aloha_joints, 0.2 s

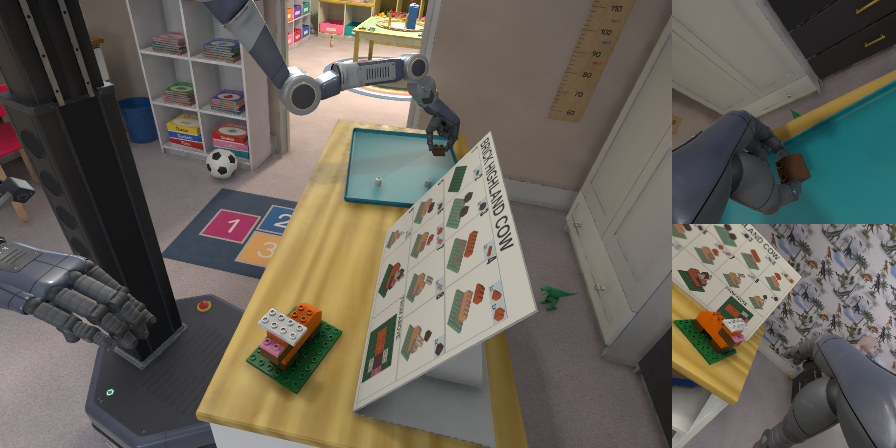R joints 107 87 -147 125 -76 -22 130, 346 -276 927, 43 8 -90, 85 30 43, 96, tips 15 -12 123, 21 106 124, 4 106 125, -13 107 122, -28 104 102. L joints 48 42 3 52 12 -59 -24, 504 623 844, 0 1 -100, -87 -50 -1, 15, tips 15 -26 124, 15 -67 125, 6 -44 64, -10 -41 57, -22 -41 52. Torso joints 629. Base. Camera 700 -406 1311, -35 71 -61, 88 48 6
[0.838, 0.732, 0.048, 0.902, 0.214, -1.023, -0.416, 0.15, 0.015, -0.026, 0.124, 0.015, -0.067, 0.125, 0.006, -0.044, 0.064, -0.010, -0.041, 0.057, -0.022, -0.041, 0.052, 1.866, 1.518, -2.559, 2.185, -1.322, -0.381, 2.262, 1.00, 0.015, -0.012, 0.123, 0.021, 0.106, 0.124, 0.004, 0.106, 0.125, -0.013, 0.107, 0.122, -0.028, 0.104, 0.102, 0.629, 0.000, 0.000, 0.000]

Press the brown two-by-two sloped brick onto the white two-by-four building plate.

[0.796, 0.661, 0.037, 1.104, 0.200, -1.149, -0.363, 0.00, 0.017, -0.046, 0.118, 0.018, -0.048, 0.119, 0.006, -0.045, 0.063, -0.010, -0.041, 0.057, -0.021, -0.041, 0.052, 1.867, 1.518, -2.558, 2.184, -1.323, -0.381, 2.263, 1.00, 0.015, -0.012, 0.123, 0.021, 0.106, 0.124, 0.004, 0.106, 0.125, -0.013, 0.107, 0.122, -0.028, 0.104, 0.102, 0.629, 0.000, 0.000, 0.000]
